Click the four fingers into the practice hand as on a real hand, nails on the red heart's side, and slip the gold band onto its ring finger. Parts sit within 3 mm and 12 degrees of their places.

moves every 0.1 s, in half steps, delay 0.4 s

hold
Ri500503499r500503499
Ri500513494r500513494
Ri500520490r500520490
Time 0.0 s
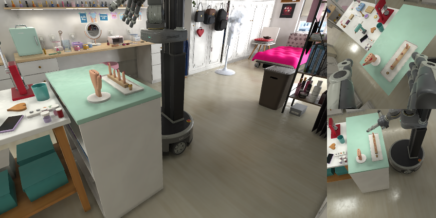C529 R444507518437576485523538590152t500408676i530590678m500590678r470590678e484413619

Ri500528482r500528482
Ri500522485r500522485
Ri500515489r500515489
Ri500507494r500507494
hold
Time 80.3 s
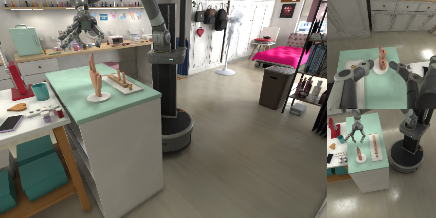C529 R409538487529571436412494453041t500467676i530624657m500531678r470624657e467466584

R533564572502492499500i500500501
R533564572502492496500
R532564570503492498500
R528568564502492499500i500501499
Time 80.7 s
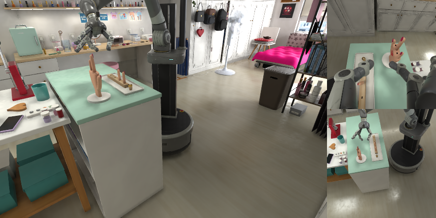C529 R416548505533571438415494448041t500467676i530626656m500531678r470624657e471461594

R523568554502494499500
R513558532
R505542514
R502522503
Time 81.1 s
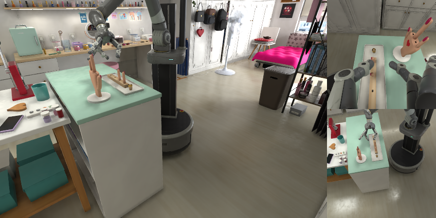C529 R424562521537570440418495443041t500467676i530623658m500531678r470624657e471459599

hold
hold
hold
hold
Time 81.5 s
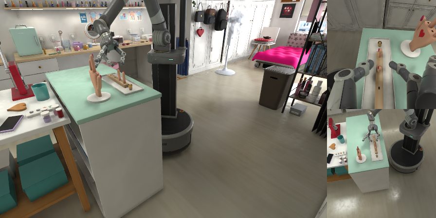C529 R426574527539570441419496442041t500467676i530623658m500531678r470624657e468460598

R500514500
R498530501
R498544501e482516471
R501550502
R503544500500498500500
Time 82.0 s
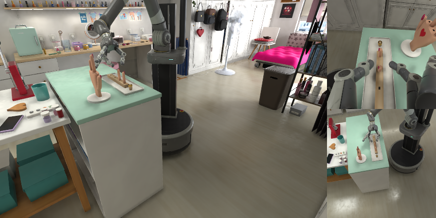C529 R426574527539571441419496442041t500467676i530623658m500531678r470624657e468460597

R498536501
R500528500
R502520499
hold
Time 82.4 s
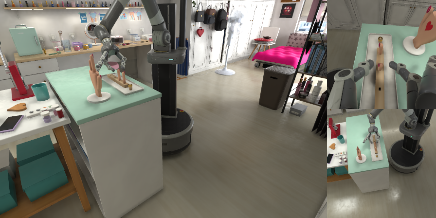C529 R426583527539571441419497442041t500467676i530623658m500531678r470624657e464464592

R500502500
hold
R500500500
Rt500504500m500495500
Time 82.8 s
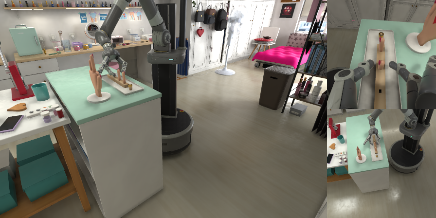C529 R426589527540571441419497441041t500467676i530623658m500531678r470624657e461466588

R498500501t500505500m500494500
R498502501t500505500m500494500
Rt500505500m500494500
Rt500505500m500494500
Rt500505500m500494500
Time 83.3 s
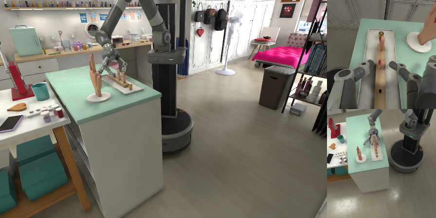C529 R426590527540571441419496441039t500468676i530623658m500531678r470624657e461466588

Rt500505500m500494500
Rt500505500m500494500
Rt500505500m500494500
Rt500505500m500494500
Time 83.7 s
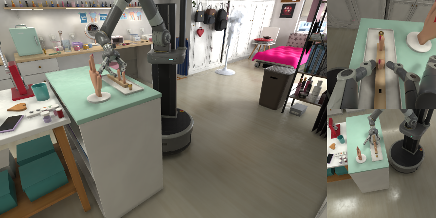C529 R426590527540571441419496441026t500474676i530623658m500523678r470624657e460467588

Rt500501500m500498499
Rt500508496i500499500m500485493r500497503
Rt500517492i500496504m500472485r500493506
R502498499t500523489i500492506m500465481r500493506
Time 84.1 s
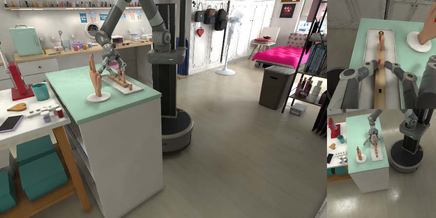C529 R426590527540571441419496441014t500479676i530623658m500517679r470624657e460467588

R500478500i500492506m500465481r500492506
R499454498t500522490i500492506r500492506
R498428494i500492505m500465481r500492506
R497410485500500500500i500492505r500492505
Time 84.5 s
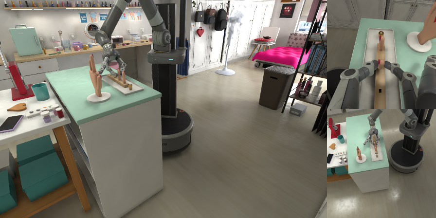C529 R426590527540571441419496441010t500481675i530620661m500514678r470622659e460467588

R491404470i500493504r500492505
R483408455i500492504r500493504
R479416442500502500500i500493504r500492504
R477422433i500493503
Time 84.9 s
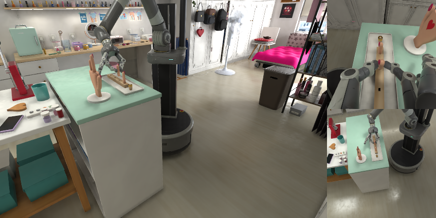C529 R426580526539571441419496441009t500481675i530611668m500514677r470612667e465463593

R478424430499502498500i500494503r500494503
R475428430r500494503
R475428430
R477428428498502501500
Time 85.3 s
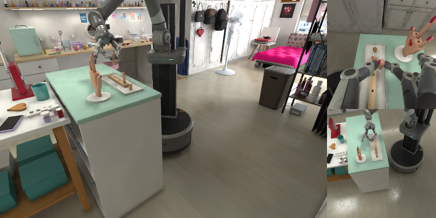C529 R422560517539571441419496442009t500481675i530601673m500514677r470603672e471460597

R477430426
R475436422497502500500
R470454416497502500500
R469476414497504500500
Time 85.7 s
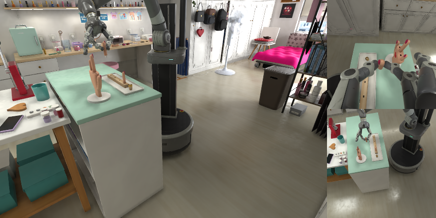C529 R417543501539571441418497443009t500481675i530596676m500514677r470596676e469462592

R476502431
R486518459
R493514483
R496504498498502501500
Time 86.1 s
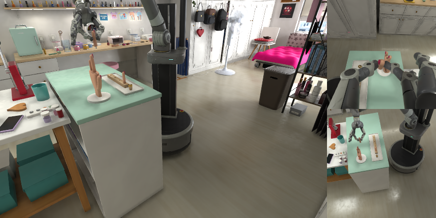C529 R412530484538571441418497443009t500481675i530595676m500514677r470595676e464467583

hold
hold
R500512503500508500500
R501526504500512500500
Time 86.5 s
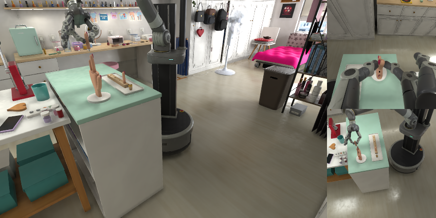C529 R408531473538571440417497444009t500481675i530595676m500514677r470595676e460474576

R502548503500508500500
R500572500500504500500e505506487
R499582498
R501578502
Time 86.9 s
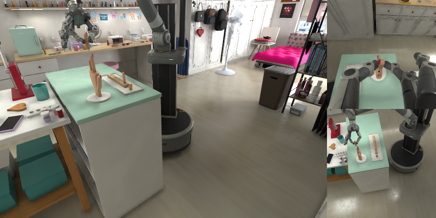C529 R408532474536571439415497447009t500481675i530595676m500514677r470595676e461473576

R501564502
R498548501
R500530500
R501520502
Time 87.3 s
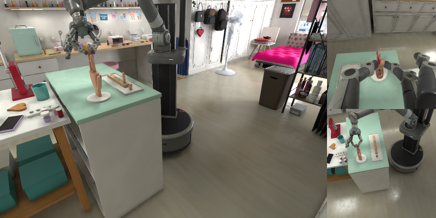C529 R408546474533571437413497450009t500481675i530595676m500514677r470595676e462473574

hold
hold
R500510500
R500516500
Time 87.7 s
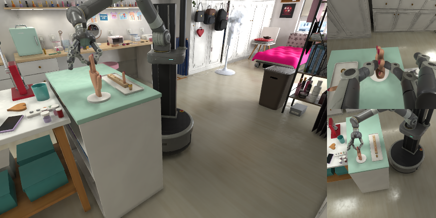C529 R408558474533570437413497450009t500481675i530595676m500514677r470595676e460476572

R498520501
R500522500503500500500
R500522500
R500520500
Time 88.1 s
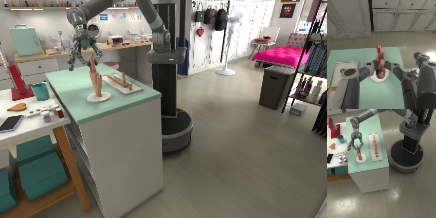C529 R408559474533570437413496450009t500482675i530595676m500514677r470595676e460476572

R500512500
R500504500
R500500500
R500496500
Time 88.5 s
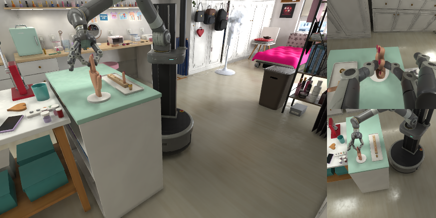C529 R408559474533570437413496450009t500482674i530595676m500514677r470595676e460476572

hold
hold
R498498501t500511496m500481492
R498500501t500501500m500499500
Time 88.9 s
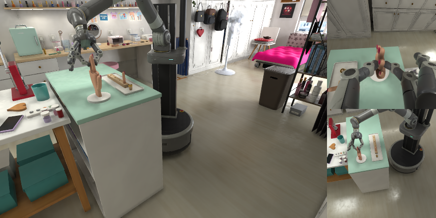C529 R408559474533571437413497450009t500482675i530595676m500514677r470595676e460476572

Rt500499500m500501500
R500502500t500498500m500503500
Rt500497499m500503499
Rt500492500i500508496m500510500r500508496
Rt500484500i500517491m500514500r500517491
R503500500t500489500i500517490r500520488
